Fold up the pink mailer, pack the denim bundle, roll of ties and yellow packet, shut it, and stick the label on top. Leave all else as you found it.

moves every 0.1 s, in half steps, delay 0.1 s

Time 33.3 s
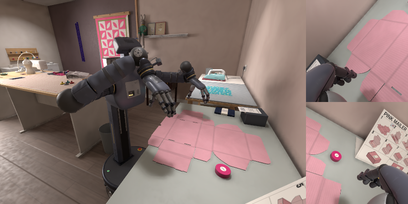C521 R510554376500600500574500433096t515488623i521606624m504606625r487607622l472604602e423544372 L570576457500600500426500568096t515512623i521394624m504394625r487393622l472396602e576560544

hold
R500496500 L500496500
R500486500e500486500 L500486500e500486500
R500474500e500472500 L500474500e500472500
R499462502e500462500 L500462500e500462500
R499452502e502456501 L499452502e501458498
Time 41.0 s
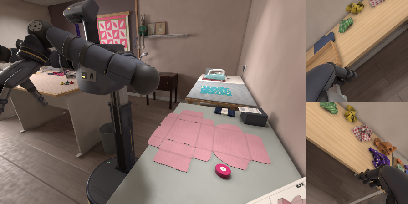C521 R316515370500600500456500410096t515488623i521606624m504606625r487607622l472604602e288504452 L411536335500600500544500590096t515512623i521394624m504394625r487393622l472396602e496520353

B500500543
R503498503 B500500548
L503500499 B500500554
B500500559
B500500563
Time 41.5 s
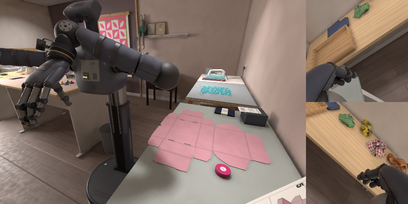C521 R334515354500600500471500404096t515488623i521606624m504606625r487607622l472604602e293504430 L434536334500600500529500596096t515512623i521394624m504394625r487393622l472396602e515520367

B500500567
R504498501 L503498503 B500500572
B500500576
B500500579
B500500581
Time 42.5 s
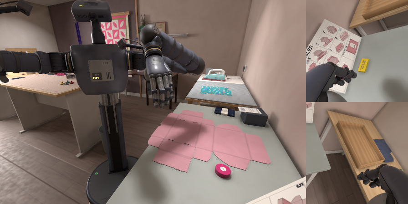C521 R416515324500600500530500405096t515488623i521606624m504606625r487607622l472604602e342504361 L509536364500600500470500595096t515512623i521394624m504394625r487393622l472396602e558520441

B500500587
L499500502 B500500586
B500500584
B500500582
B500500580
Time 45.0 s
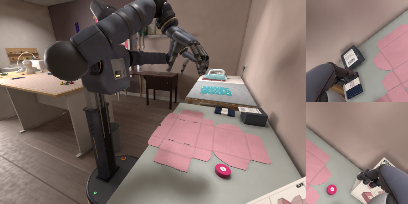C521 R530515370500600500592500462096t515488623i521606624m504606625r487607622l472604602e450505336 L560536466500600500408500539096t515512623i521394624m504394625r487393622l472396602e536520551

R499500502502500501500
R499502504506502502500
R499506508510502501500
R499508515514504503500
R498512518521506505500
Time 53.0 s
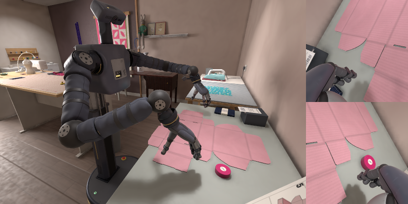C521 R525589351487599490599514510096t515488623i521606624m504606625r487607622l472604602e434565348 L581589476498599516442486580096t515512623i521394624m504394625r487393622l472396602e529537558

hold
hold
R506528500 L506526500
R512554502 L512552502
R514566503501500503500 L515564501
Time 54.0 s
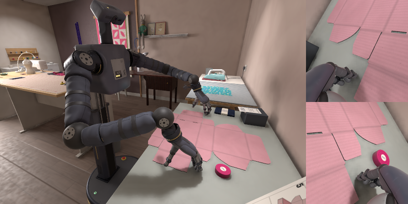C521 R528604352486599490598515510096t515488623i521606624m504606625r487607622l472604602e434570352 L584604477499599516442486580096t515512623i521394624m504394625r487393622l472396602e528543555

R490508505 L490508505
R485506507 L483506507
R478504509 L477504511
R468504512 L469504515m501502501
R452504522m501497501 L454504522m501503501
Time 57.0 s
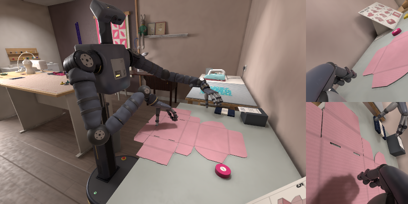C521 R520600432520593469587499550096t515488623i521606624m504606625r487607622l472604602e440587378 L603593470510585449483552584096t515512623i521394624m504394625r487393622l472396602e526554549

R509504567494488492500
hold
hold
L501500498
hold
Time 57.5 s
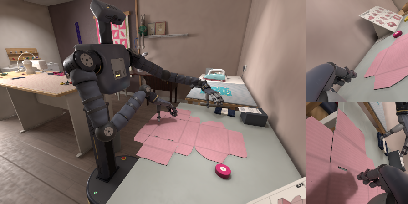C521 R522601443526590467583497556096t515488623i521606624m504606625r487607622l472604602e446589387 L603593470510585448484553583096t515512623i521394624m504394625r487393622l472396602e527555546

hold
R499500502
L499498502
hold
hold
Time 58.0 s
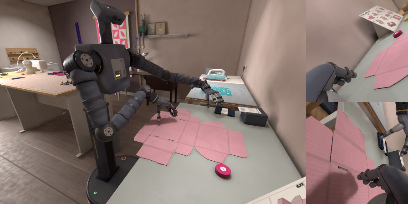C521 R522601444526591467583497556096t515488623i521606624m504606625r487607622l472604602e445589387 L604593470510585448484553583096t515512623i521394624m504394625r487393622l472396602e527555546

L500500500
hold
Lt521487500i502491496m500485496r498483493l497493495
Lt522479501m500483495l496494496
Lt519472500i501492496m500485495r498484492l497495496
Lt512475498i501492496m500491497l498495496
Lt510484497m500494498l498495496
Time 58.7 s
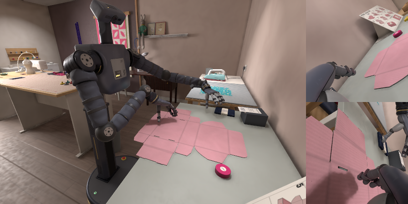C521 R522601444526591467583497556096t515488623i521606624m504606625r487607622l472604602e445589387 L604593470510585448484553583091t538488624i522388622m504376620r485375614l469392600e527555546

Lt509492497i501493496m500495499
Lt510497497i500493495m500496499l498495496
Lt510499497i500493496
Lt510499497i500493496
Lt510499496i501493495m500499500
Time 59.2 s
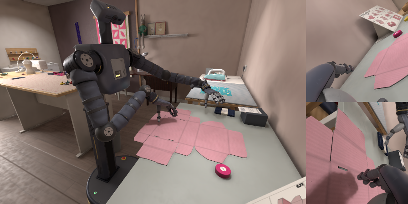C521 R522601444526591467583497556096t515488623i521606624m504606625r487607622l472604602e445589387 L604593470510585448484553583087t554476619i523379617m504369618r485373612l467387596e527555546

Lt509499496
Lt509498495
Lt508498495i500496497
Lt507497496
Lt506497496
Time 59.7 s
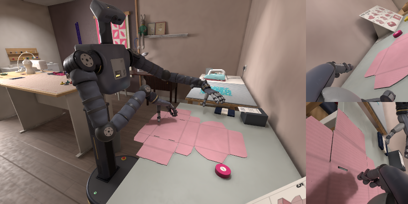C521 R522601444526591467583497556096t515488623i521606624m504606625r487607622l472604602e445589387 L604593470510585448484553583086t570473612i523377615m504368618r485373612l467386596e527555546

L499500497t507497495l500499499
Lt511496491
Lt513495489
Lt514494487
Lt513494486
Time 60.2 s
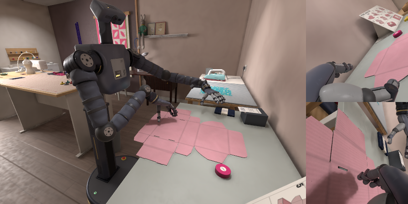C521 R522601444526591467583497556096t515488623i521606624m504606625r487607622l472604602e445589387 L604593470510585448484553583080t585467600i523376615m504368618r485373612l467385595e527555546

R500502500 Lt511493485
R501512498 Lt510493485
R501522496503500499500 Lt508493485
R501526496503500497500 Lt506493486
R501524498504500495500 Lt504494489
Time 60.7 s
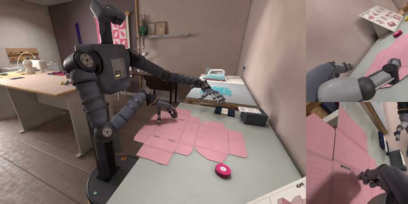C521 R522604443527591468583495556096t515488623i521606624m504606625r487607622l472604602e444589386 L604593470510585448484553583069t602456576i523376615m504368618r485373612l467385595e527555546

R501520498505500491500
R499516497506500489500
R496514499501500485500
R497512497494500481500
R497512497490500475500t504503501
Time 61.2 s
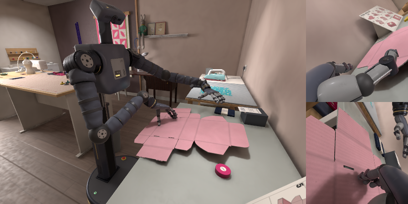C521 R522606444536588469582486556096t512486622i520606624m504606625r487607622l472604602e438590385 L603592470510585448484553583064t605451568i523376615m504368618r485373612l467385595e527555546

R495512496489500471500 L503504499
R495512496488498468500t505504502 L501512496
R497512497486498468500 L500520494
R497514497486500468500t506505502i501499500e463506496 L499526491
R497514497486500468500 L501526492
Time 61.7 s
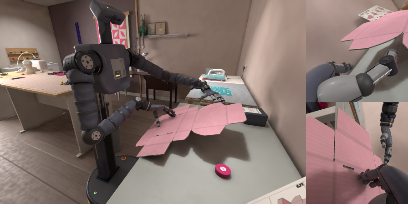C521 R521606444557572460576472558096t513486622i521606624m504606625r487607622l472604602e430592385 L603595469510585448484553583064t605451568i523376615m504368618r485373612l467385595e527556545

R499514496488498468500t507505502 L501526492
R499514496489498471500i501498501 L501526492
R502512494491500478500 L501528492
R504512495493500485500t508506502 L501528492e501504492
Ri501497501 L501528492
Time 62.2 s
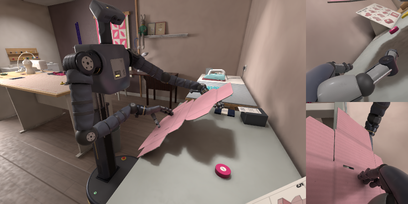C521 R520606444571552453569461562096t513487622i521607624m504607625r487607622l472604602e422593386 L603602467510585448484553583064t605451568i523376615m504368618r485373612l467385595e526559542

L502524494
Rt509506502 L502516494
hold
Rt510507502i502496501
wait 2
Rt510508502
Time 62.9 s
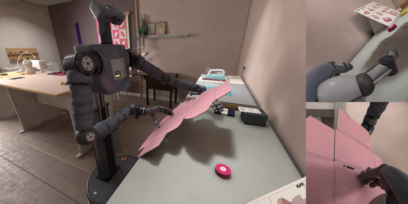C521 R520606444572550453568461562096t514486622i521607623m504606625r487607622l472604602e422594386 L602606466510585448484553583064t605451568i523376615m504368618r485373612l467385595e527560540

Ri501494502 L504504499
Rt511509502i501492502 L506506500
Ri501490503
Rt510507502i501489503
Rt510505501i501488503
Rt509504501i501488503 L504502499
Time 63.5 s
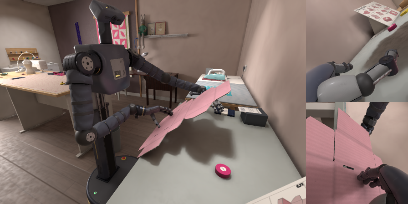C521 R519606445573550453568461563096t515488622i521604624m504606625r487607622l472604602e422594386 L603606466510585448484553583065t605451568i523376615m504368618r485373612l467385595e527560539

Ri500487503
hold
hold
Ri501492502
Rt510504501
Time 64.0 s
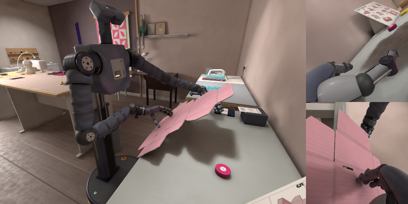C521 R519605445573550453567461563096t515487622i521598626m504606625r487607622l472604602e422594386 L603606466510585448484553583065t605451568i523376615m504368618r485373612l467385595e527560539

hold
Ri501493501
hold
Rt509504501i500494501
hold
Rt508505501
hold
Rt507505501
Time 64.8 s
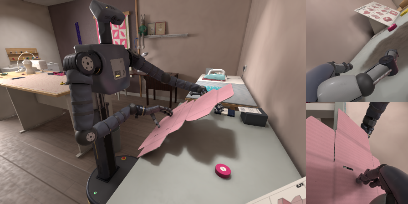C521 R519605445573550453567461563096t514487622i521598626m504606625r487607622l472604602e422594386 L603606466510585448484553583065t605451568i523376615m504368618r485373612l467385595e527560539

hold
hold
Rt506504500
Rt505504500
hold
R511512491501500498500t507505502i501493502
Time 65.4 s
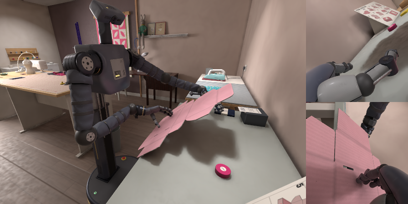C521 R519606445572550453568461562096t514487622i520598626m504606625r487607622l472604602e422594386 L603606466510585448484553583065t605451568i523375615m504368618r485373612l467385595e527560539

Rt506506502
Rt505506502i502493501
Ri502495501
Ri502496501
L503504497i500498499
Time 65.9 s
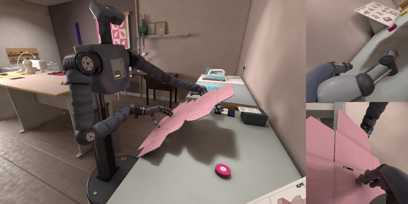C521 R519606445573550453568460562096t513486622i520597626m504606625r487607622l472604602e422594386 L603606466510585448484553583065t605451568i523375615m504368618r485373612l467385595e527560539

Ri502497500 L494500475499504502500
L480494440497510501500
Ri502498500 L470488416496514499500
L466486410496514499500
L466478414496514501500e507498473
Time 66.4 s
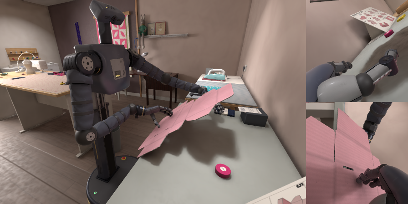C521 R519606445572550453568460562096t513487622i520598626m504606625r487607622l472604602e422594386 L598604456507584446489555583066t605451568i523374613m504368618r485373612l467385595e527561535

R511510491i502495501 L467470419497512501500
L466462422500512500500
Rt505505501i502494502 L465456424500510500500
R511510491502500505500 L477466445500508500500
R513510492504500512500i502495501 L493486472
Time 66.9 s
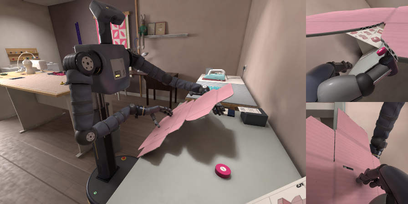C521 R519606445572551453568461562096t514487622i521599626m504606625r487607622l472604602e422594386 L587593433501583444499556583066t605451568i523373613m504368618r485373612l467385595e530559528

R515510493504500518500
R516510491504500520500 L506506500
R516512491505500521500i502495501 L506510500t501502499
R516512491505502521500i503495501 L507514498499500502500t504504494
R516514491505504523500 L507518498t504503492
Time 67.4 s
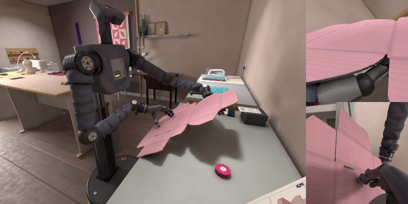C521 R520606445564562455573468560096t514488622i520598626m504606625r487607622l472604602e425594387 L587593431501583444500556583065t604451569i523373613m504368618r485373612l467385595e530559527

R516516491504504525500i503495501e531496502 L507520498
R514518490502504526500i503494502 L506520500t504502493
R514518490501504528500 L504520501t504502494
R515520488500506530500t498498501i504496501 L502520501t504502494
R515522488500506532500 L500520500t504502493
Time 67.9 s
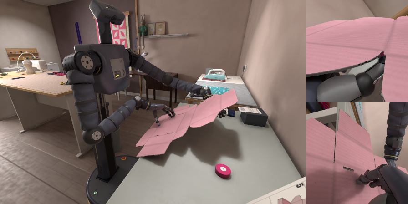C521 R521605445553575460577477559094t518492623i519596627m504606625r487607622l472604602e430593387 L588597431500583444500556583066t605451565i523373613m504368618r485373612l467385595e530560524

R515526488498506535500t497497500i505499500 L497524501t504501493
R515530486500506542500i506499500 L495528502t504501493
R515530488500506542500 L494532504t505501492
R512528489499504540500 L494534504t504501492e495508502
R507528492498504531500i506496501 L489518509500500500500e495504521
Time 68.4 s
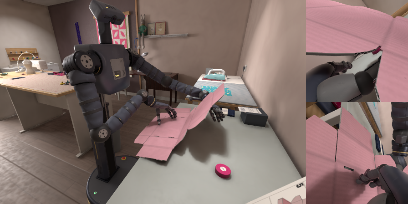C521 R522605444533587465582492557096t515488623i519597626m504606625r487607622l472604602e439592390 L587604431501583444500556583065t606451564i523373613m504368618r485373612l467385595e528563523

R505528493495504521500i506496502 L482494515503498497500e492500546
Ri506495502 L473478522505496491500t503501495
Ri506498500 L466476526506492487500t502502497
Ri506499500 L463480527506492483500t502503499
Ri506500500 L463488527506492483500t501504501
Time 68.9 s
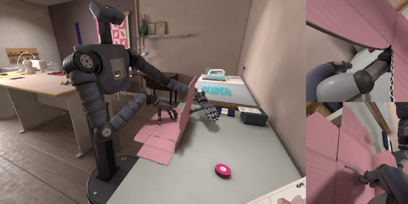C521 R523606444525591466582499557096t515488623i520596627m504606625r487607622l472604602e442591391 L582603435509584447501553585065t607451561i523373613m504368618r485373612l467385595e526563535

Ri506501500 L463494527506492483500t501504503
L466500526503492484500t500504503
L471506522503494486500
L474510519505494487500t501502498
Ri507500500 L483508513503496491500t503501495
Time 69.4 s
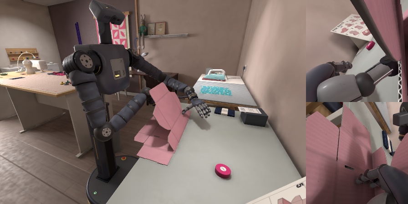C521 R523606444525591466583499556096t515488623i520598626m504606625r487607622l472604602e442591391 L573601442525584452502549587068t606453566i523373613m504368618r485373612l467385595e521560551

L492508506t504500493
L504506495499504504500t504502493
L520502486496506511500t504502493
L536502476494508517500t504502494
L548504470493510521500
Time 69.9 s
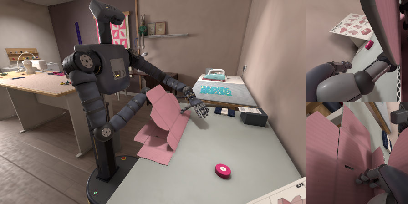C521 R523606444525591466583498556096t515488623i521598626m504606625r487607622l472604602e442592391 L572601442525584453502548587065t607451560i523373613m504368618r485373612l467385595e521560551

Ri507499501 L552512467492512523500t501503500e525514422
Ri506498501 L552522465492512523500t500505504
Ri506499500 L549528468493510519500t499507508
R501526496i507500500 L543530473495506513500t498508509
Ri507501500 L550528503497502508500t498507508
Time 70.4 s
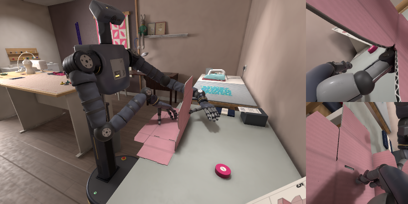C521 R523606444525591466583498556096t515488623i521597626m504606625r487607622l472604602e442592391 L583605433503584445501555584069t609455561i523373613m504368618r485373612l467385595e527564530

Ri507501500 L561520544499496504500t499504504
L563512581502492501500
Ri506501499 L554506599504490499500
L546502605504488499500e504484550
L542502604504488501500e502484549
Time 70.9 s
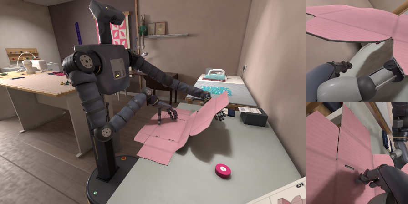C521 R523606444525591466583499556096t515488623i521598626m504606625r487607622l472604602e442592391 L596608446502584445497555584075t607461569i523373613m504368618r485373612l467385595e530561524

Ri506499501 L531500576504492501500e501488534
Ri506498501 L516502533502496501500e501494515
Ri506497501 L506504506e501498503
Ri506500500
Ri505499501 L504504499
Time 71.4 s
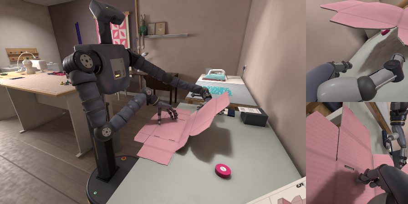C521 R523606444525591466583499556096t515488623i521598626m504606625r487607622l472604602e442591392 L602608462506585447491553584075t607461568i523373613m504368618r485373612l467385595e530558531

Ri505498501
R501522496i505499500 L504498499
R501510496i506500500e508482501 L504488499e500484500
R501492496e508464501 L504472499e501466498
R501470498e509454503 L503454499e500454500
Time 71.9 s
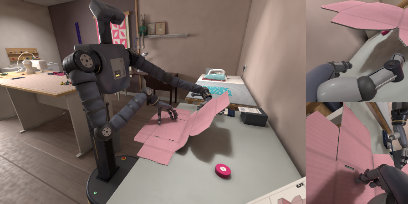C521 R523605444524591465583500556096t515488623i522599626m504606625r487607622l472604602e442590391 L602606462506585447491553584075t607461568i523373613m504368618r485373612l467385595e530557531

R500448500i501500500e511452504 L498444499e499454508
R497444501i496506498e508454503 L497446501e500454506
R497454501i495507498e502456501 L498456499e500456500
R500460500i496506498e500458500 L500460500e501458498
R503460499e500458500 L500460500e501460498
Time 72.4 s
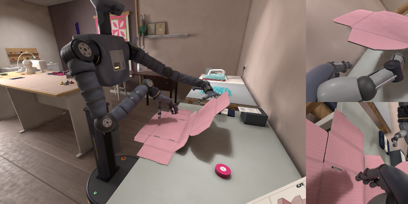C521 R522594443520591463583504556096t515488623i523603625m504606625r487607622l472604602e444578392 L603593462506585447491553584075t607461568i523373613m504368618r485373612l467385595e530545532

R500462500e498458499 L500462500e499460497
R500470500e494460498 L498470499e501460492
R498484499e492472497 L498484499e501474492
hold
hold
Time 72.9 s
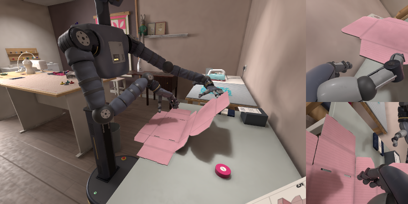C521 R523586443520591463583504556096t515488623i521606624m504606625r487607622l472604602e443568392 L602585462506585447491553584075t607461568i523373613m504368618r485373612l467385595e530535531

hold
hold
R499510478508488507500t500502501i500495501m500497500r500498500l500498501 L476516521515504501500t498506507i499510506m500515505r502516507l502505505
R500522458514476513500t500510501i500485501m500489500r500489500l500492504 L451534542531506502500t484523529i498521511m500526507r502517508l504509507
R500528445518472517500t500512501i500485501m500488500r500488500l500492504 L439544553537508502500t461537545r502516507
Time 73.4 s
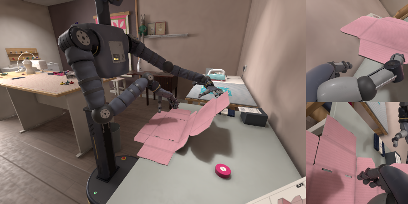C521 R522587442519592465581505559096t515488623i521604624m504606625r487606622l472604603e443567389 L601586463505587450492550586074t606462570i523376615m504372620r486377614l468387596e529535533

R500528445518474517500t500513501i500495500m500488500r500489500 L441542549537508502500t432539544l503505504
R500526445519474517500i500497500m500495500r500495500l500494503 L441544549537508502500t428527525
R502526446520472515500m500496500r500496500 L446540547535508502500t453514508l501501501e491476550
R502528446518472515500t500497499i500499500m500499500 L466526531523504502500t480506500
R499526447518474517500t500505501i500493501m500495500r500498500 L488508511t492502499
